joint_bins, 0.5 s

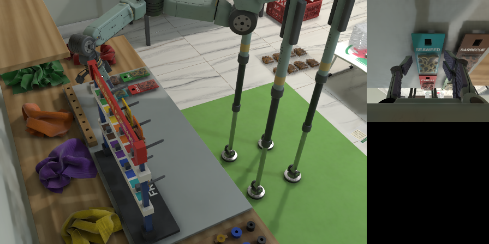R joints 37 98 -98 71 -71 99 31, 782 -26 803, -29 -1 -96, 4 -100 0, 72. Torso joints 601. Base. Camera 1017 1165 1742, -31 -67 -68, -91 41 0

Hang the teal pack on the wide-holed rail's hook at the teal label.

128 128 128 128 128 128 128 116 128 128 128 128
